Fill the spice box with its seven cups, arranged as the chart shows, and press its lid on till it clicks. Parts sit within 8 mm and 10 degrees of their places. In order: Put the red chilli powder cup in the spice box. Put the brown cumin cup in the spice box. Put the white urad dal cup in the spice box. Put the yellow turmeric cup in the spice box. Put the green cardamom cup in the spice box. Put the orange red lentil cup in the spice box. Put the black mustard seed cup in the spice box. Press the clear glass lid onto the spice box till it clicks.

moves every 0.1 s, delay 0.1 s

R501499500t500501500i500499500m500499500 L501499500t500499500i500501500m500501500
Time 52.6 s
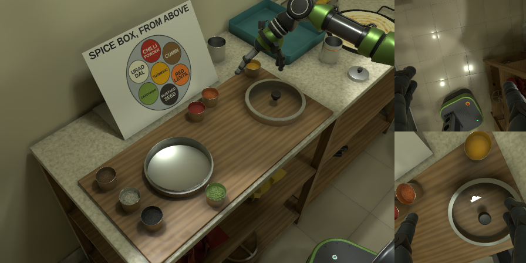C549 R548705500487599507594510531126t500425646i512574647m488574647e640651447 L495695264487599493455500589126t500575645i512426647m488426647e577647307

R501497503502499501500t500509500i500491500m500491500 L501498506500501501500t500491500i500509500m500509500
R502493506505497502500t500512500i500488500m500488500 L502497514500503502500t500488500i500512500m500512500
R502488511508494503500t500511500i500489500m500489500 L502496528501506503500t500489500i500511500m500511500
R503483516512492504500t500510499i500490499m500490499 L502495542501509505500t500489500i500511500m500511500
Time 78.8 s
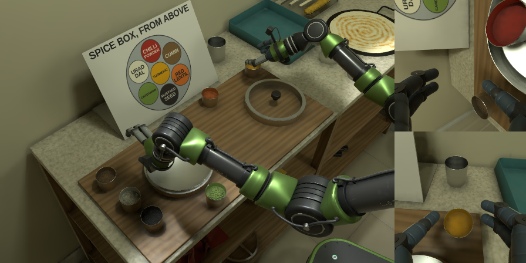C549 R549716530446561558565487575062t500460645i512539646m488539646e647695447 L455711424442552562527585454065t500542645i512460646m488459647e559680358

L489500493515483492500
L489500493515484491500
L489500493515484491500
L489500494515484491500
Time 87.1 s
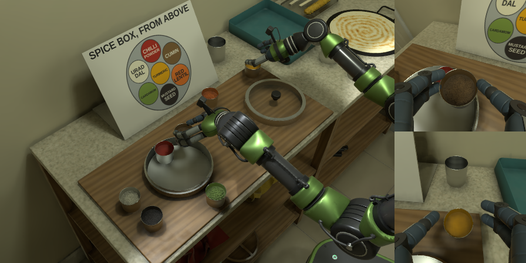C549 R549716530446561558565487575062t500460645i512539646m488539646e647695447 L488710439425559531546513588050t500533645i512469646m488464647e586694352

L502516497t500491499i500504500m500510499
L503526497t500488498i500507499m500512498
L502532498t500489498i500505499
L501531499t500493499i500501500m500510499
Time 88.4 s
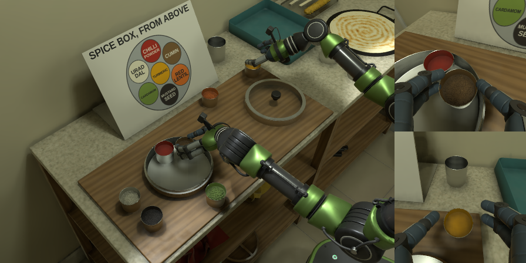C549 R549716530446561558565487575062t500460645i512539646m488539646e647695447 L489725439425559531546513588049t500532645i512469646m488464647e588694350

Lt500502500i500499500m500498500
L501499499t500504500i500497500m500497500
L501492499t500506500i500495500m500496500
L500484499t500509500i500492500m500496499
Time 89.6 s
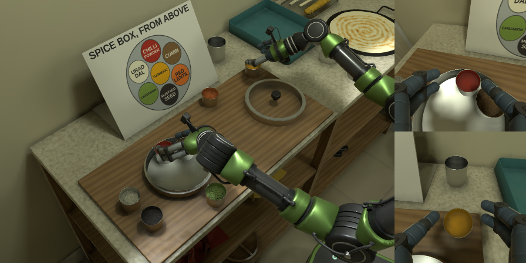C549 R549716530446561557565487575062t500460645i512539646m488539646e647695447 L477711425430559541558513580062t500540645i512462646m488461646e580693348

L460505451500513500500
L461508452500513500500
L463511454500513500500
L466511458500512500500
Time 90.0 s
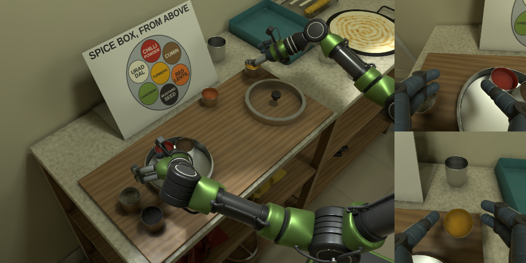C549 R549716530446561558565487575062t500460645i512539646m488539646e647695447 L464712411437559550569513571062t500540645i512462646m488461646e568688344

L473509466500509500500
L481505475499506500500
L490502486
hold
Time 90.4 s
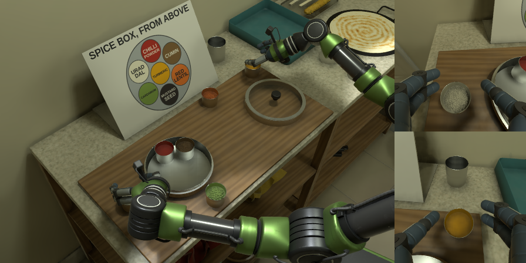C549 R549716530446561558565487575062t500460645i512539646m488539646e647695447 L452716396445559559578513561062t500540645i512462646m488461646e555681340

hold
L501499500500500500500
hold
hold
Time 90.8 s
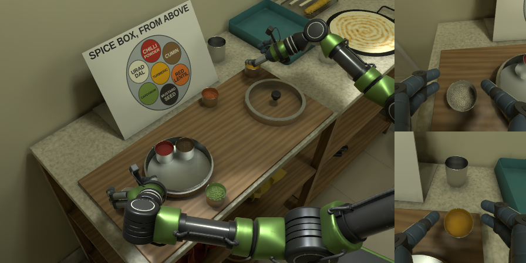C549 R549716530446561558565487575062t500460645i512539646m488539646e647695447 L451716395445559559579513560062t500540645i512462646m488461646e553680340

L501504500t500504500i500495500m500496500
L502510500t500507500i500492500m500493500
L503518500i500493500
L503522500
L503521500
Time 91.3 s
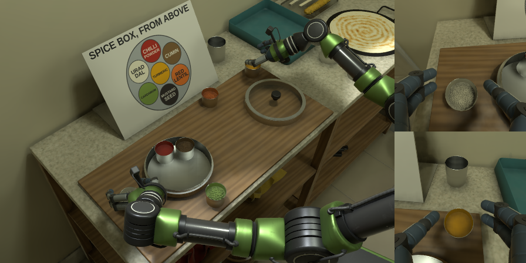C549 R549716530446561558565487575062t500460645i512539646m488539646e647695447 L451719395445559559579513560073t500545645i512456646m488456647e553680340

L502517500
L502510500
hold
hold
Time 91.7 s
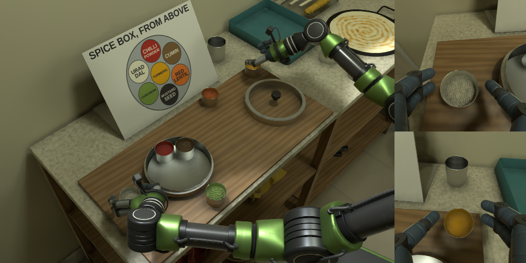C549 R549716530446561558565487575062t500460645i512539646m488539646e647695447 L451726395445559559579513560075t500547645i512454646m488454646e553680340

hold
L501499500t500495500i500505500m500504500
L501500500t500488500i500512500m500512500
Lt500488500i500512500m500512500
Lt500498500i500501500m500501500
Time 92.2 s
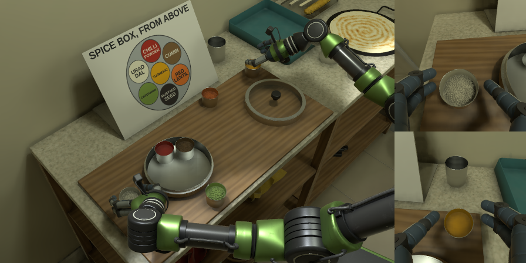C549 R549716530446561558565487575062t500460645i512539646m488539646e647695447 L452726395445559559579513560068t500543645i512458646m488458647e553680340

Lt500493499i500506499m500505499
L501498500t500485497i500511498m500511498
L501492500t500479495i500517497m500517497
L501483500t500483496i500512498
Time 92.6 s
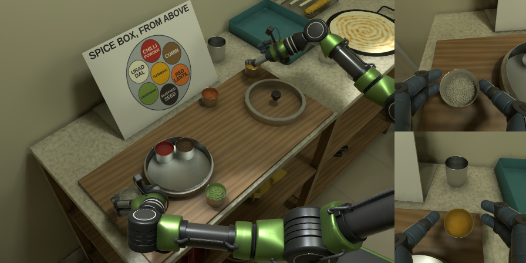C549 R549716530446561558565487575062t500460645i512539646m488539646e647695447 L452727395445559559579513560051t500533645i512467646m488464646e553680340

L501471500i500508499m500518497
L503462503500501500500t500491499i500501501m500516498
L509462513500504500500t500496500i500497501m500513498
L517468525500508500500t500498501i500494502m500511499
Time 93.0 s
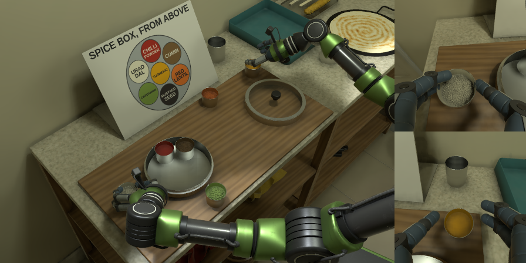C549 R549716530446561558565487575062t500460645i512539646m488539646e647695447 L452718395445559559579513560042t500529644i512479644m488462647e554681340

L525480536500511500500t500499500i500494501m500510499
L528490543500513500500t500499500i500494501m500508499
L529497545500514500500t500499500
L528500542500513500500t500499500i500496501m500506500
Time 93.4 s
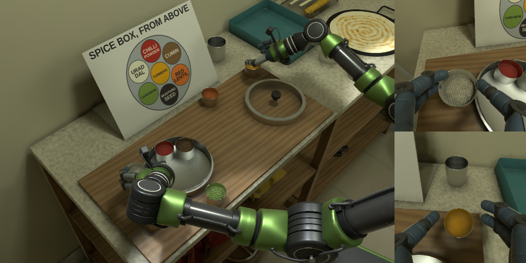C549 R549716530446561558565487575062t500460645i512539646m488539646e647695447 L459710406452559565585513551047t500532645i512473646m488463647e555681344

L522500533501510500500t500497499i500499500m500508499
L517500523501507500500t500495499i500501500m500508499
L510499513500505500500t500493499i500502500m500509499
Lt500492499i500503500
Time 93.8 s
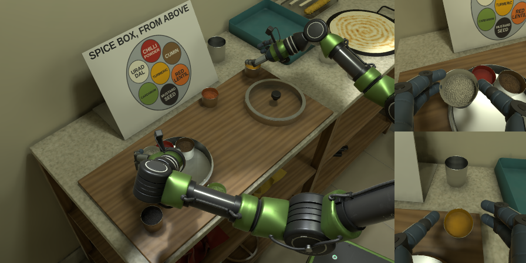C549 R549716530446561558565487575062t500460645i512539646m488539646e647695447 L467711419461559571591513539049t500534645i512471646m488464647e556681348

L501499501500501500500
Lt500495499i500501500m500508499
Lt500497500i500498500m500507499
L501500499t500499500i500497500m500506499
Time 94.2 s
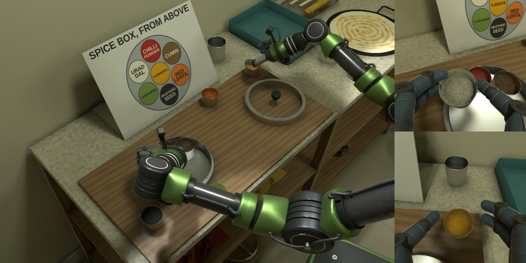C549 R549716530446561558565487575062t500460645i512539646m488539646e647695447 L468711420463559571592513537047t500532645i512473646m488464647e555680349

L503506499i500497500
L504514500t500499500i500497500m500505499
L504525500t500497499i500499500m500506499
L503532500t500494499i500502500m500508499
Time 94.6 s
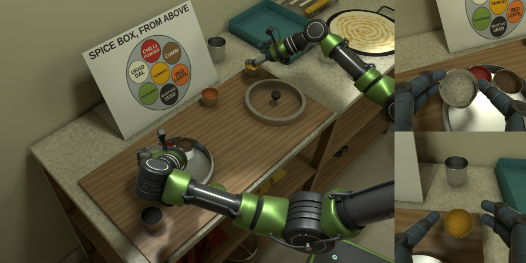C549 R549716530446561558565487575062t500460645i512539646m488539646e647695447 L468713420463559571592513537050t500534646i512470646m488464647e556681349

L502531499t500491498i500504499m500510498
L501524499t500490498i500505499m500511498
L501514499t500492498m500510498
Lt500494499i500500501m500509499
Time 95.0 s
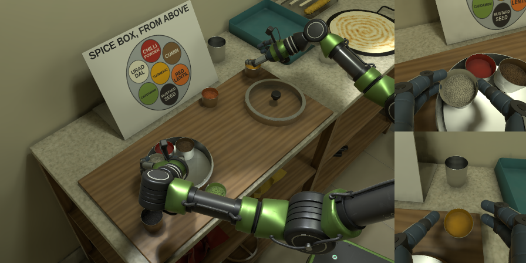C549 R549716530446561558565487575062t500460645i512539646m488539646e647695447 L469723421463559572592513537047t500532645i512473645m488464647e556681349

Lt500496500i500498501m500508499
Lt500498500i500497501m500507499
Lt500499500i500497500m500506499
R500500500t500496500i500504500m500504500 Li500498500m500504500
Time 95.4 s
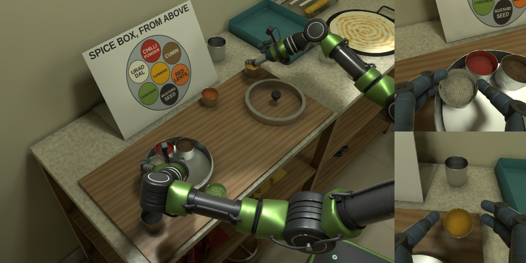C549 R549716530446561558565487575062t500460645i512539646m488539646e647695447 L469725420463559571592513537048t500533645i512472646m488464647e556681349

R500504500t500493500i500507500m500507500 Lt500499500i500501500m500501500
R500510499 L501499499t500500499i500501500m500499500
R500518498 Lt500502500i500499500m500498500
R500522498 L500497500t500503500i500497500m500497500
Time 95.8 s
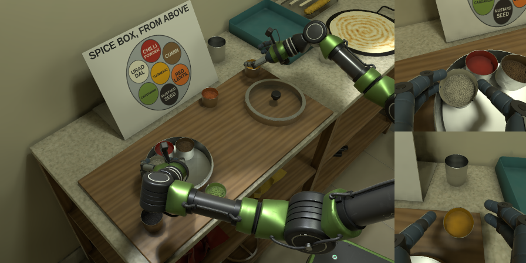C549 R549718530446561558565487575073t500454646i512544646m488544646e647695447 L469725420463559571592513537049t500534645i512472646m488463647e556681349

R500522498 L500491500t500504500i500495500m500495500
R500518499 L501481499t500505500i500491500m500494500
R501511499 L503469494500498500500m500497500
L507461487500496500500m500501500
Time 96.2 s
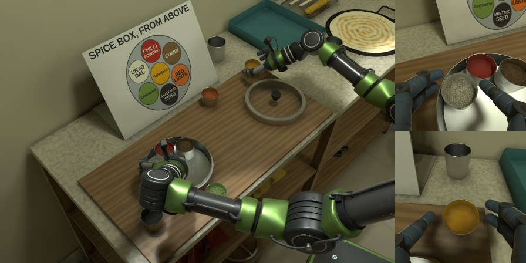C549 R548726530446561558565487575075t500453645i512546646m488546646e648695446 L469721420463559571592513537060t500538645i512466646m488458647e556681349

L513462473500491500500i500497500m500503500
L520467459500486499500
L525474448499482498500
L526478444499480499500
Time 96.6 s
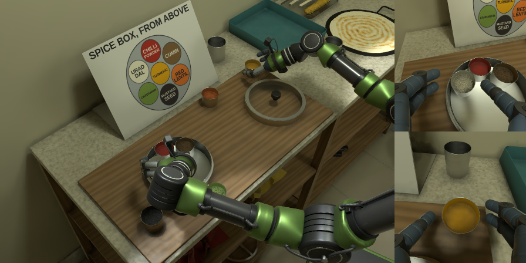C549 R549726530446561558565487575075t500453645i512546646m488546646e648695446 L473709410455560566587512548062t500540645i512462646m488460647e564686345

L526484443499480499500
L527490442499479499500
L527496442499479498500
L527502442499479498500
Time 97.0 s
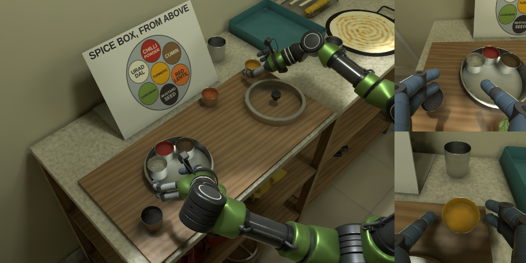C549 R549726529446561558565487575075t500453645i512546646m488546646e648695446 L481704390441562552573512568062t500540645i512461646m488460647e580694337

L526505444499480499500
L524507448499482499500
L519506458499485499500
L514504470499489499500
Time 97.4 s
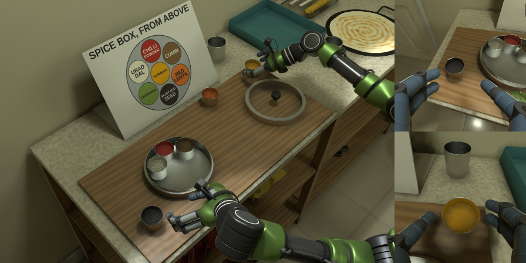C549 R549726529446561558565487575075t500453645i512546646m488546646e648695446 L490705370432564537555512582062t500540645i512461646m488460647e597697333

L508502483
L504501492499497500500
hold
hold
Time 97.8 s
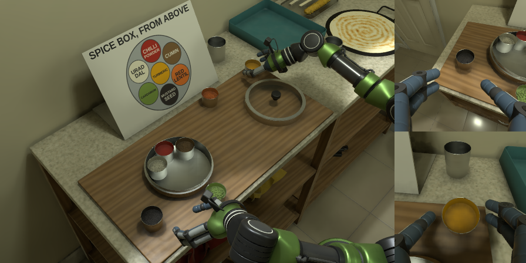C549 R549726530446561558565487575075t500453645i512546646m488546646e648695446 L492706364430564531549512586062t500540645i512461646m488460647e604698333

hold
Rt500504500i500495500m500495500
R501500500t500512500i500487500m500487500
Rt500512500
Rt500502500i500499500m500499500
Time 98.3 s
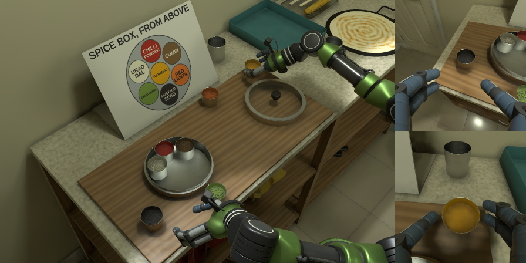C549 R549727530446561558565487575062t500460646i512539646m488539646e648695446 L492706364430564530549512586062t500540645i512461646m488460647e604698333

Rt500508499i500494500m500494500
R500498499t500502500i500499500m500499500
R500490499t500510498i500492499m500492499
R500480499t500515497i500489498m500488498
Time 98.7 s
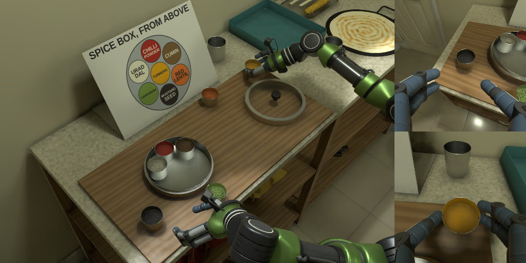C549 R549726530446561558565487575052t500465645i512534646m488535646e647695446 L492706364430564531549512586062t500540645i512461646m488460647e604698333

R499465497t500518495i500487497m500485497
R496456491t500514497i500492499
R487459475t500510498m500485498
R478470459t500505500i500502502m500487499
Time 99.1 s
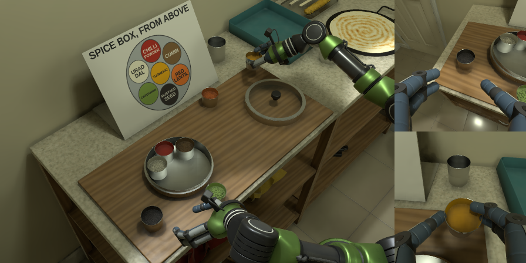C549 R547715528446561558565487575042t500471644i512522644m488537647e647695446 L492706364430564530549512586062t500540645i512461646m488460647e604698333

R471482447501500501500t500503500i500504501m500489499
R467489442t500502500i500505501m500491499
R467493440t500501500i500505501m500492499
R467495439501500501500i500504501m500493499
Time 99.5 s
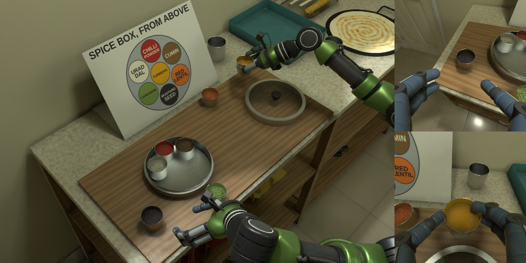C549 R537709510446561558566487574045t500468645i512526646m488536647e646696442 L492706364430564530549512586062t500540645i512461646m488460647e604698333

R467495439t500501500m500494499
R466495440t500501500i500502500
R466494440i500502500m500495499
R466496440501499502500
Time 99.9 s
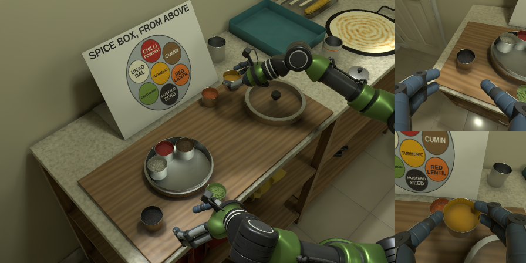C549 R526707492446560559566487574048t500467645i512529646m488535647e644696438 L492706364430564530549512586062t500540645i512461646m488460647e604698333

R467498440t500503500m500495499
R467500440t500505499i500499500m500494499
R467502440t500506499i500497500m500493499
R467504440500500501500
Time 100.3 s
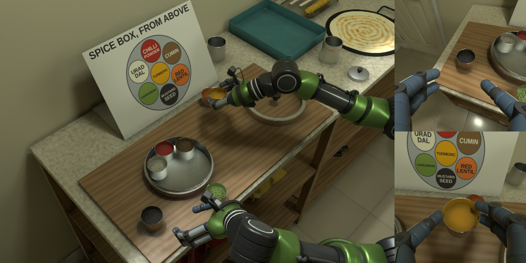C549 R514707472445558560566487574049t500466646i512530646m488534647e638695434 L492706364430564530549512586062t500540645i512461646m488460647e604698333

R467504440501500501500i500499499
R467504440t500504500i500501500m500494500
R467504440501499501500t500503500i500502500m500495500
R467504440t500502500
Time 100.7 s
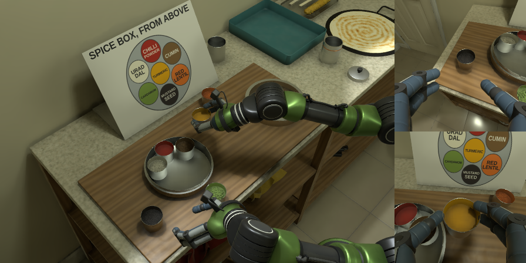C549 R500709448445557561566486574047t500467646i512528646m488535647e629692429 L492707364430564530549512586062t500540645i512461646m488460647e604698333

R468504442i500502500m500495499
R470504446500500501500m500496499
R476503456t500501499
R484502468
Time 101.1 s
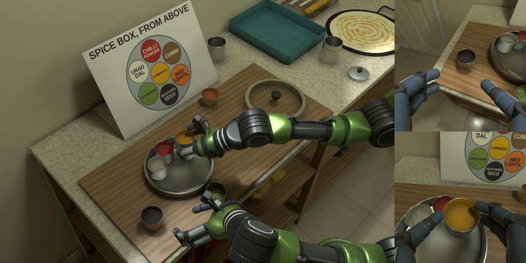C549 R488710429444556561566486574049t500466646i512530646m488535647e617686422 L492707364430564530549512586062t500540645i512461646m488460647e604698333

R492500482500499501500t500504499i500499500m500495499
Rt500507499i500497500m500493499
Rt500511498i500494499m500490498
Rm500489498
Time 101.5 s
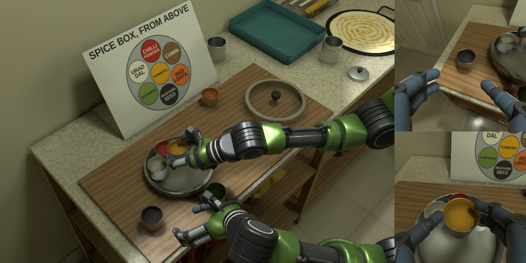C549 R484711422443556561566487574048t500467645i512529646m488534647e612683419 L492707364430564531549512586062t500540645i512461646m488460647e604698333

Rt500507499i500498500m500491499
Rt500504500i500501500m500492499
Rt500503500i500503501m500493499
R502499501t500502500i500503500m500494499
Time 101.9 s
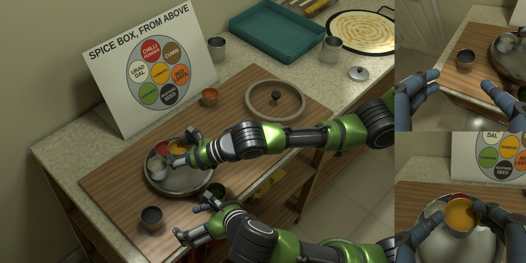C549 R484711422443556561566487574045t500468645i512526646m488535647e612683419 L492707364430564531549512586062t500540645i512461646m488460647e604698333

R502499502t500502500i500503501
Rt500501500i500503500m500495499
hold
Ri500502500m500496500
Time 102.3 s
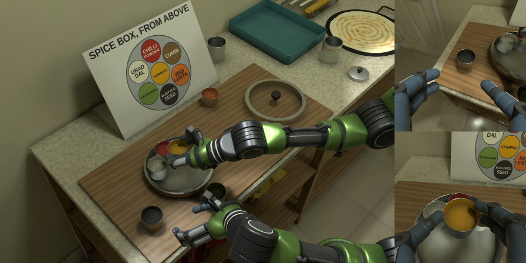C549 R484711423443556561566487574048t500466646i512529646m488535647e613683419 L492707364430564531549512586062t500540645i512461646m488460647e604698333

Ri500501500m500495499
Rt500505499i500498500m500494499
R502502499502500501500t500506499i500497500m500492499
R501508498504500504500m500493499
R501518497505500505500i500499500m500494499
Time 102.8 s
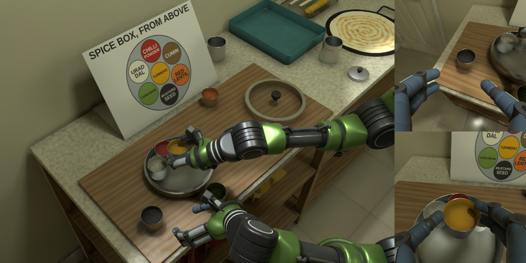C549 R484711423443555561566486574047t500467645i512529646m488534647e613683419 L492707364430564531549512586062t500540645i512461646m488460647e604698333

R501530497t500504499i500501500
R501534498t500503499m500495499
R501532500t500502500i500502500
R501522500m500496500
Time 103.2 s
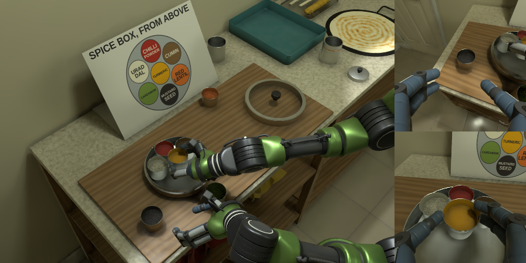C549 R484721422441550563567486573048t500467645i512529646m488535647e613684418 L492707364430564531549512586062t500540645i512461646m488460647e604698333

R502511501m500495500
Rt500504499i500499500m500494499
hold
Ri500499500m500495499
